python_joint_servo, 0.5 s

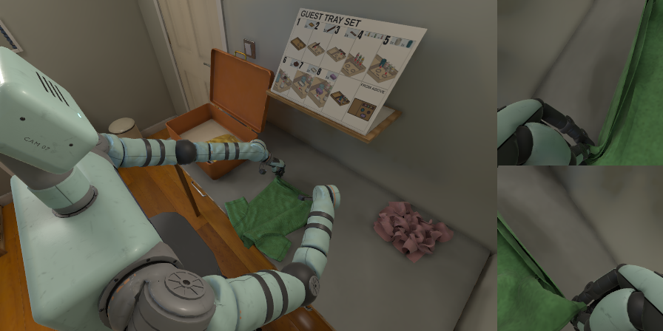R joints 44 21 -31 60 47 -62 30, 610 -159 60, -1 0 -100, 97 26 -1, 0, tips 11 45 100, 19 45 104, 3 43 102. L joints 54 14 -44 38 58 -45 14, 623 98 28, -2 1 -100, -91 41 2, 0, tips 13 -46 100, 18 -50 106, 4 -35 99. Torso joints 344. Base. Camera 92 -378 836, 42 55 -72, 75 -66 -7
right.servo_j([0.763, 0.361, -0.533, 1.045, 0.817, -1.080, 0.516])
right.gripper.move(0.000)
right.move_thumb(0.011, 0.045, 0.100)
right.move_index(0.019, 0.045, 0.104)
right.move_middle(0.003, 0.043, 0.102)
left.servo_j([0.948, 0.243, -0.776, 0.661, 1.008, -0.789, 0.252])
left.gripper.move(0.000)
left.move_thumb(0.013, -0.046, 0.100)
left.move_index(0.018, -0.050, 0.106)
left.move_middle(0.004, -0.035, 0.099)
torso.move(0.344)
base.move(0.000, 0.000, 0.000)

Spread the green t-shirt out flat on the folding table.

right.servo_j([0.821, 0.309, -0.546, 0.843, 0.852, -1.016, 0.423])
right.move_thumb(0.017, 0.068, 0.083)
right.move_index(0.015, 0.022, 0.091)
right.move_middle(0.004, 0.036, 0.099)
left.servo_j([0.956, 0.232, -0.781, 0.664, 0.995, -0.877, 0.346])
left.move_thumb(0.018, -0.070, 0.082)
left.move_index(0.016, -0.021, 0.091)
left.move_middle(0.004, -0.034, 0.099)
